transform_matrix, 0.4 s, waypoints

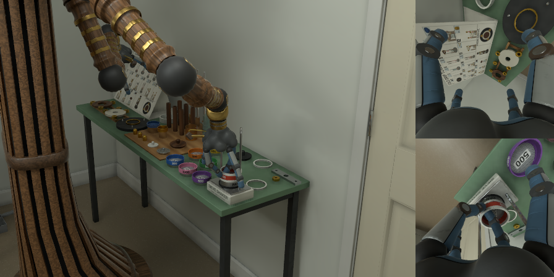R 493 -322 99, 9 2 -100, 98 18 9, 3, tips 0 -10 179, 116 0 177, -1 13 179, -116 0 177. L 396 581 246, 39 42 -82, -23 -82 -53, 195, tips 0 110 179, 110 0 179, 0 -110 179, -110 0 179. Base. Camera -257 -1940 951, 37 85 -37, 92 -39 0
right matrix: -0.180 0.979 0.093 0.493 0.984 0.180 0.016 -0.322 -0.001 0.094 -0.996 0.099; gripper: 0.003; thumb: 0.000 -0.010 0.179; index: 0.116 0.000 0.177; middle: -0.001 0.013 0.179; ring: -0.116 0.000 0.177
left matrix: 0.893 -0.229 0.388 0.396 -0.393 -0.817 0.421 0.581 0.220 -0.529 -0.820 0.246; gripper: 0.195; thumb: 0.000 0.110 0.179; index: 0.110 0.000 0.179; middle: 0.000 -0.110 0.179; ring: -0.110 0.000 0.179
base: 0.000 0.000 0.000

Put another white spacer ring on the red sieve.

right matrix: -0.181 0.979 0.093 0.493 0.984 0.180 0.016 -0.323 -0.001 0.094 -0.996 0.104; gripper: 0.017; thumb: 0.000 -0.017 0.179; index: 0.133 0.000 0.167; middle: 0.000 0.019 0.179; ring: -0.135 0.000 0.167
left matrix: 0.893 -0.229 0.389 0.395 -0.393 -0.817 0.422 0.581 0.221 -0.529 -0.819 0.246
